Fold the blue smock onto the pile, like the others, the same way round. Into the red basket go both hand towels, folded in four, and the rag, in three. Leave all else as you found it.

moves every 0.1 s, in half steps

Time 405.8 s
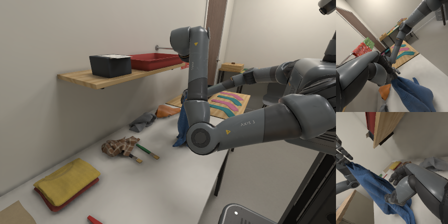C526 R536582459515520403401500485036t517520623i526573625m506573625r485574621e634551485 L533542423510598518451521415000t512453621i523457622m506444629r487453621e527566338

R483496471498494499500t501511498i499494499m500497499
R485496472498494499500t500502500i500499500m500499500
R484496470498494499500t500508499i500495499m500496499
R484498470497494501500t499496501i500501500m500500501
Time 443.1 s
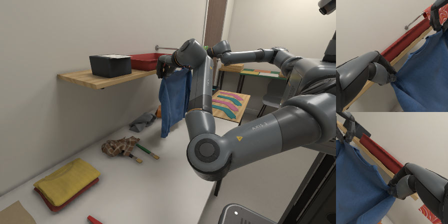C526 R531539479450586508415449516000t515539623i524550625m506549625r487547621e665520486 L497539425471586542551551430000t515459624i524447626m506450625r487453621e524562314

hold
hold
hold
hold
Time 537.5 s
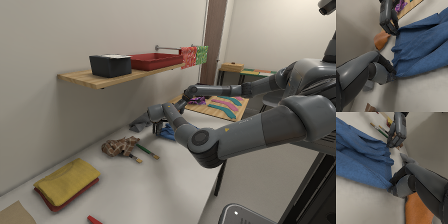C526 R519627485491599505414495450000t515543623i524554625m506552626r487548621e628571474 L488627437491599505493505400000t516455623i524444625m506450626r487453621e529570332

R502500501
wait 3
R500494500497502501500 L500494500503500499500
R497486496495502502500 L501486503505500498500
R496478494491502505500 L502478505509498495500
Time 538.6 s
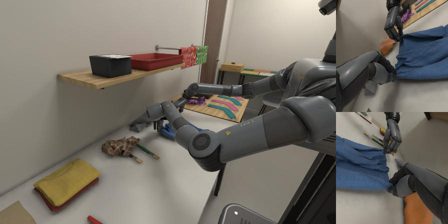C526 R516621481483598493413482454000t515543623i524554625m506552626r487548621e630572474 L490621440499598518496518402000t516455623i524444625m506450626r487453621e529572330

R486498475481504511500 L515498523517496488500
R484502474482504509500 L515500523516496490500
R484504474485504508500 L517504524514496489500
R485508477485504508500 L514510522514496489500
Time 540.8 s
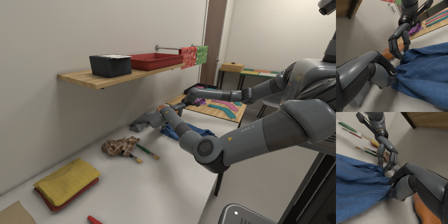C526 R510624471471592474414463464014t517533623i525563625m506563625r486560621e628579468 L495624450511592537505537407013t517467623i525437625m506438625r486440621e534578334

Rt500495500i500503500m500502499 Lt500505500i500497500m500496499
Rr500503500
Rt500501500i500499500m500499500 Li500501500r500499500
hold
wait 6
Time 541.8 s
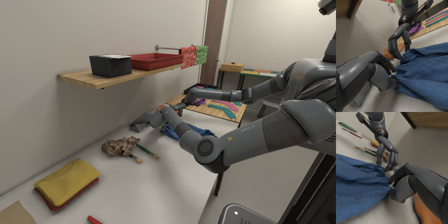C526 R510624471471592474414463464021t517528624i525565624m506565624r486565621e628579468 L495624450511592537505537407021t517472623i525435624m506434624r486435621e534578334

R496490503 L497490501
R495480506 L495480502
R496468509501502498500 L493468501
R499462511502502496500 L493460496497498501500
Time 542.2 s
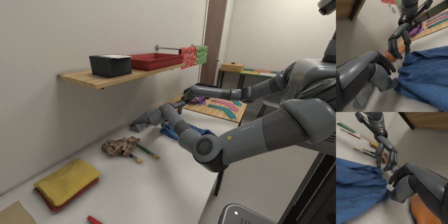C526 R509619473472592474414464465021t517528624i525565624m506565624r486565621e628577469 L494619450511592537505536407021t517472623i525435624m506434624r486435621e533577333

R505458512504502496500 L494456490495496502500
R513460509507504495500 L498458486492496503500
R514468507506504496500e522482520 L501466485492496503500e486484480
R513478504504504497500 L502476487495498502500
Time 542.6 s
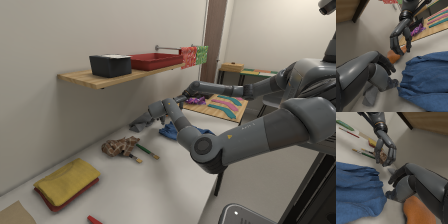C526 R512612475474594479412468465021t517528624i525565624m506565624r486565621e631574473 L494611447508594532508532405021t517472623i525435624m506434624r486435621e530574330

R507488504 L499490493497498501500
L499498497
hold
hold
hold
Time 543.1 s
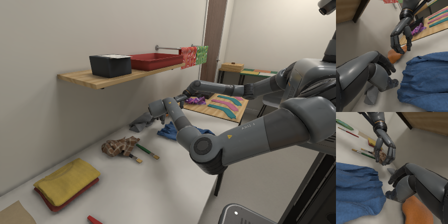C526 R512611475474594479411469466021t517528624i525565624m506565624r486565621e632573474 L494611446508595531508531405021t517472623i525435624m506434624r486435621e530573328

R514494489502504496500t500497500i500503500m500503500r500503500 L516494490498496499500t500504500i500496500m500496500r500496500
R530488479501508494500t500492500i501508500m500508500r499509500 L532488480496492500500t500509500i501490500m500491500r499490500
R549482468502514492500t500491500i501509500m500509500r499510500 L550482467492488498500
R562480459503516490500 L562480459490484497500
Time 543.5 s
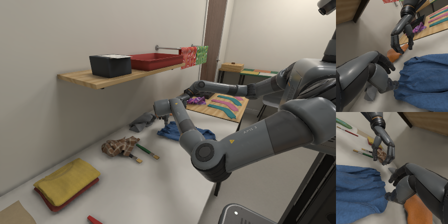C526 R518609472477596482408473471033t517522624i526572624m506572625r485573621e639573475 L500609442507596529514528405035t517479623i526427625m506427624r485427621e531575322

R570482454503518490500r500503500 L569484456487482498500
R570486452503520490500 L571488455487480498500
R568490453502520487500 L570492457488480496500
R568494453502520487500 L572496458488482496500
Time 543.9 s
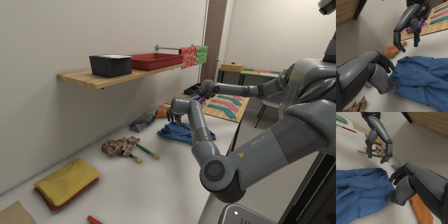C526 R534606462483598487403481484039t517519624i526575624m506575625r485575621e655574476 L515606432505598522528519406039t517481623i526425624m506425624r485425621e536580312

R569498456501518489500 L570500457488482496500
R570504454500518491500 L570504457491482496500
R568510453500518491500 L572510458491482496500
R566516452500516491500 L572514458491482496500
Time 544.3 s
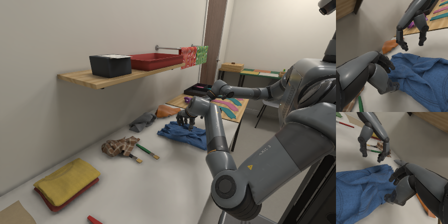C526 R549607452488599490401487498039t517519624i526575624m506575625r485575621e667575472 L530607423505599516541512410039t517481623i526425624m506425624r485425621e542585306

R563520453499516493500 L570520461493484496500
R563526453499516493500 L570526461492484498500
R563530453499516493500 L570532463492484498500
R560532456501516494500 L566534466495484497500
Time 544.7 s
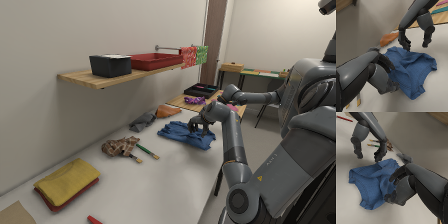C526 R563612442491599490401492510039t517519624i526575624m506575625r485575621e679579465 L545612414505599511553507415039t517481623i526425624m506425624r485425621e551591301

R547528463501514494500 L554530471495488497500
R531520473500508496500 L537522478495492497500
R515512487499504497500 L518512491
L505506498
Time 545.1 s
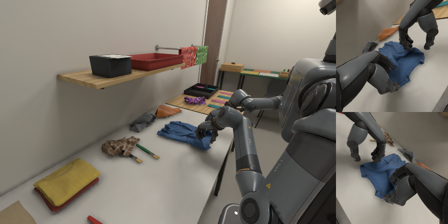C526 R570617436494599491402495518039t517519624i526575624m506575625r485575621e685581459 L554617409505599509559504419039t517481623i526425624m506425624r485425621e558594298

R500502500501500498500 L500502500500500500500
L500500500
hold
hold
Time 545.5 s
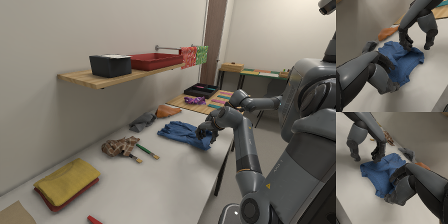C526 R570617436494599491402496518039t517519624i526575624m506575625r485575621e684581459 L554617409506599509559504419039t517481623i526425624m506425624r485425621e558594298

hold
R499514502 L497516501
R498530504 L496530500
R498538504 L496538500
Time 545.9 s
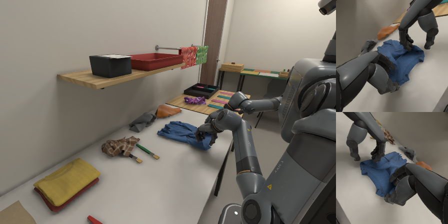C526 R570621437494599492402496518039t517519624i526575624m506575625r485575621e685582458 L553621409505599509558504419039t517481623i526425624m506425624r485425621e559594297

R496536503 L496536500
R496536503 L497538501e503498495
R496534503 L497534501
R499522502 L497520501
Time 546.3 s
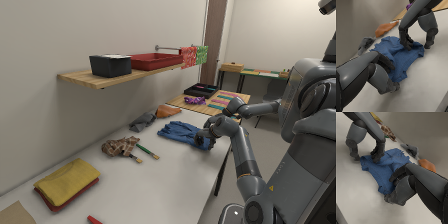C526 R569629437494599491402496518039t517519624i526575624m506575625r485575621e685583456 L552629410505599509558504419039t517481623i526425624m506425624r485425621e560594296

hold
L500500500
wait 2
R500502500 L500502500
R500504500 L500504500
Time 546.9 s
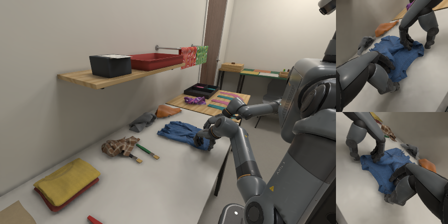C526 R569629437494599492402496518039t517519624i526575624m506575625r485575621e685583456 L552629410505599509558504419039t517481623i526425624m506425624r485425621e560594296

L500506500
R500502500 L500506500
R500504500 L500506500
L502506501
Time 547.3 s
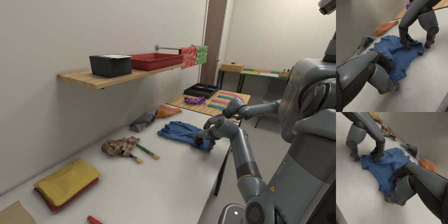C526 R569630437494599492402496518039t517519624i526575624m506575624r485575621e685584456 L552630410505599509558504419039t517481623i526425624m506426624r485425621e560594296

Rm500501500 Lm500499501
L500504500
hold
Lm500498501
hold
R498502499
R498504499 L500506500
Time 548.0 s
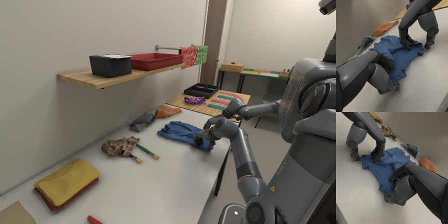C526 R569630437494599492402496518040t517519624i526575624m506575624r485575621e685584456 L552630410505599509558505419039t517481623i526425624m506426624r485425621e560594296

hold
R500504500 Lm500497501
Li500499501m500497502
hold
Lm500497502
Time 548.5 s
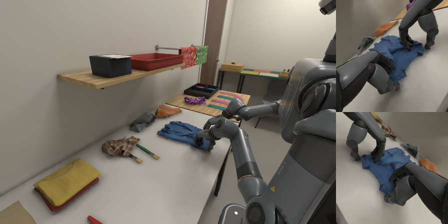C526 R569630437494599492402495518039t517519624i526575624m506575625r485575621e685584455 L553630410505599510559505419040t517481623i526425625m506425625r485425621e560594296

hold
Rm500500501 Lm500496501
Li500500499
Rt500503500i500498500m500498500r500497500 Lt500498500i500505499m500502500r500503500
Rt500505500i500496500m500494500r500495500 Lt500496500i499506499m500505500r500505500
Rt500505500i500496500 Lt500496500
R500504500t500505500i500496500m500495500r500495500 Lt500496500i500504500m500505500r500505500
Rt500504500i500496500m500494500r500495500 Lt500497500i500504500m500504500r500505500
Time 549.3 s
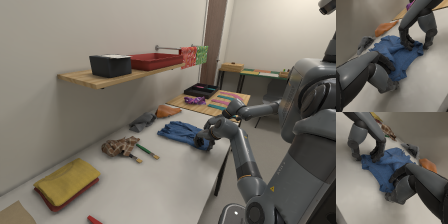C526 R569630437494599492402495518029t517524624i526570624m506570625r485571621e685584455 L552630410505599510558505419030t517477623i526431624m506430624r485430621e560595296

Rt500504500i500496500r500495500 Lt500497500m500504500r500505500
Rt500504500i500496500m500495500r500495500 Lt500497500i500504500m500504500r500505500
R500506500t500504500i500496500m500494500r500495500 Lt500497500i500504500m500503501r500505500
Rt500505500i500496500r500495500 L501506498t500496500i500504500m500503501r500505500
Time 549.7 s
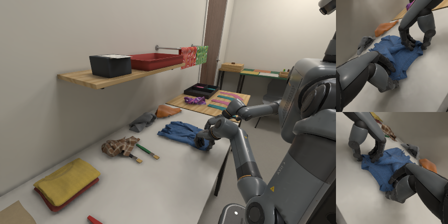C526 R569630437494599492402495518020t517529624i525566624m506564625r486565621e685584455 L552630410505599509558505419023t517474623i525435624m506434624r486436621e560595296

Rt500505500i500496500m500495500r500495500 Li500504500m500503501r500505500
Rt500505500i500496500m500494500r500495500 Lt500496500i500504500m500504500r500505500
Rt499505500i500496500r500495500 Lt500496500i500504500m500504500r500505500
Rt499506500i500496500m500494500r500495500 Lt500496500i500505500m500504501r500506500
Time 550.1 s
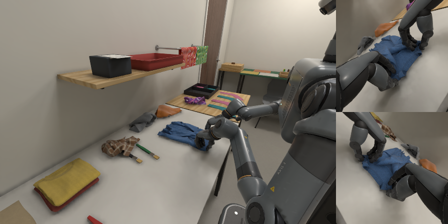C526 R569630437494599492402495518009t517534624i525561625m506558625r486559621e685584455 L552630410505599509558505419014t517470623i525439625m506439624r486441621e560595296

Rt500506499i500495500m500494499r500495500 Lt500496500i500505500m500503501r501506500
Rt500507499i500495500m500494499r500495500 Lt500496500i500505500m500503501r501506500
Rt500506500i500495500m500494500r500495500 Lt499496500i499505500m500504501r501506499
Ri500495500m500495500r500495500 Lt499496500i499506500m500504501r501506499
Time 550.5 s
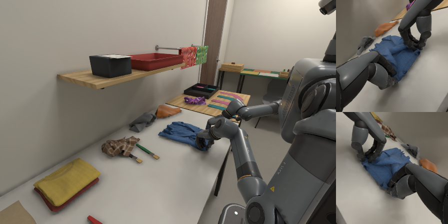C526 R569630437494599492402495518000t517539624i524556625m506553625r487554621e685584455 L552630410505599510558505419005t517466624i524445625m506443624r487448621e560595296

Rt500506500i499494500m500500499r500495500 Lt500495500i499506499m500504500
Rt500502499i499493499r500495500 Lt500495500i499507499m500499500
R504506502t500506498i500496499m500497499 Lt500494500
Rt502522492i499489495m500492498 L499506497t500497499i500502499m500500501
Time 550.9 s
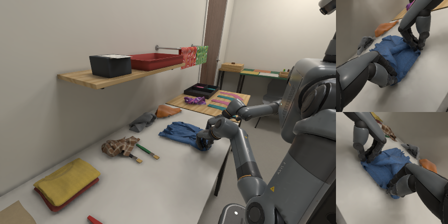C526 R569630437494599492402495518000t517537625i524552625m506553624r487549621e685584455 L553630410505599509558505419001t517464625i524449625m506445624r487452621e560595296

Rt505537483i499482491m500488496 Lt502482493i499510496m500505498
Rt507547473i498476486m500486492 Lt504467484i498519491m500511496
Rt507546474i498475486m500485492 Lt506459476i498524487m500513493
Rm500485492 Lt507463478m500512494
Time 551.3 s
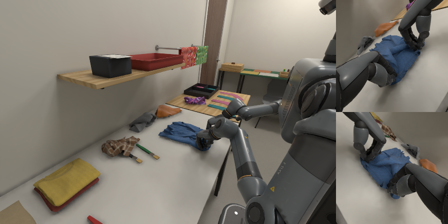C526 R569630437494599492402495518000t516542624i524554626m506552626r487548621e685584455 L553630410505599509558504419000t516457622i524452624m506446624r487452621e560594296

L500508500i498522488
hold
L498506499
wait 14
R501496503 L498496499
R501484503 L498484499
R499466502 L498468499
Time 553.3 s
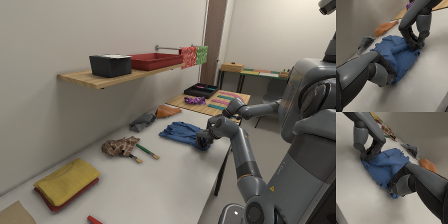C526 R569629437494599491402496518000t516543624i524554626m506552626r487548621e685584456 L552629410505599509559504419000t515457622i524451624m506445624r487452621e560594296

R500454500 L500454500
R500448500 L500448500
R499450502 L500450500
R498462504 L496460503
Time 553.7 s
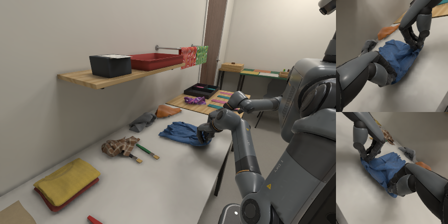C526 R569618437494599491402496518000t516543624i524554626m506552626r487548621e684582459 L552618410505599509559504419000t515457622i524451624m506445624r487452621e558594298

R496470503e494512490 L496470503
R491472500e487568427 L496476503
R493474501e474608358 L495476502
R495468506e450604335 L492466503
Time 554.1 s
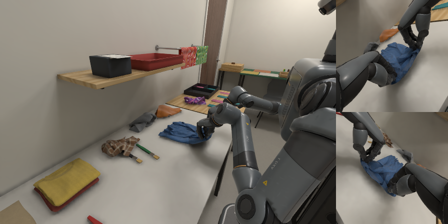C526 R568612438494599491402495517000t516543624i524554626m506552626r487548621e681594444 L551613411506599509559504419000t515457622i524451624m506445624r487452621e556593300

R493460510e429574360 L488456505
R488456510e423544413 L486454511
R485456513e429524463 L482456514
R480456514e437512500 L480456514
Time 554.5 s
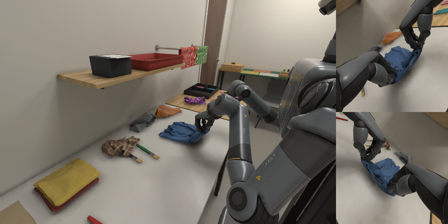C526 R566603440494599491402496517000t516543624i524554626m506552626r487548621e666605424 L548603412506599509559504419000t515457622i524451624m506445624r487452621e551593305

R477458515 L478458514
R474460516 L474460516
R471462519 L471464519
R468468520500502500500 L468466520
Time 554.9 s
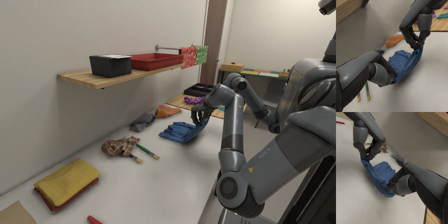C526 R560594443494599491402496517000t516543624i524554626m506552626r487548621e653605429 L543594416506599509558504419000t515457622i524451624m506445624r487452621e547591312

R465472521502502501500 L465472521501500503500
R463476522503500504500 L464476523503500504500
R462480523502500505500e469488531 L463480524503500504500
R468486520e479488530 L468484520
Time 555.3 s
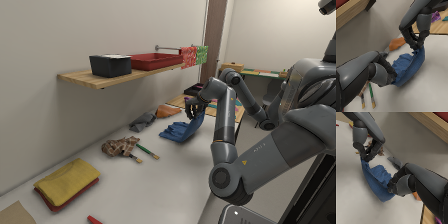C526 R552589448492599492402494518000t516543624i524554626m506552626r487548621e644603435 L535589421504599510558506419000t515457622i524451624m506445624r487452621e543588317

R479490516501500503500 L477492515501498503500
R488496510 L488496507
R496498503 L496498500
hold
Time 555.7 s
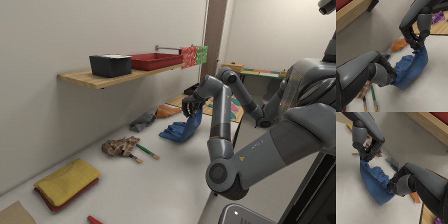C526 R549588450491599493402493517000t516543624i524554626m506552626r487548621e642602438 L532588423503599510559507420000t515457622i524451624m506445624r487452621e541587319

hold
hold
hold
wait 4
R493504505502500501500 L493504505502500501500
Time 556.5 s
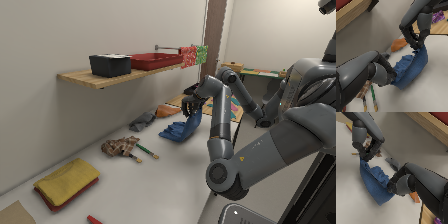C526 R549588450491599493402492517000t516543624i524554626m506552626r487548621e642602437 L532588423502599511559507420000t515457622i524451624m506445624r487452621e542587319

R486508511 L486508511
R477514515503500504500 L476514517501500503500
R470520521 L470518521502500505500
R469522523503502504500 L469522523
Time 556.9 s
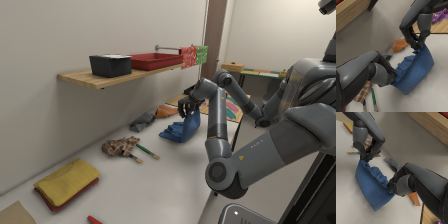C526 R543591454489599494402491517000t516543624i524554626m506552626r487548621e641602438 L526591427500599512559509420000t515457622i524451624m506445624r487452621e541586320

R470522521503502504500 L470524521503500504500
R471524519504500504500 L471524519504500504500
R471526519504500506500 L471526519504500504500
R471526519504500506500 L471528519503500504500
